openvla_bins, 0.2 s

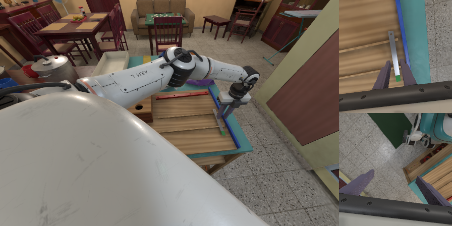R 393 146 -1, 0 62 78, -74 -52 41, 128. L 296 19 637, 0 62 79, 100 -4 3, 29. Base. Head 42 52. Camera 586, 0 -62 -78

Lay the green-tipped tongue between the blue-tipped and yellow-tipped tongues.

128 128 128 128 128 128 255 127 140 142 128 128 128 57 128 128 128 128 128
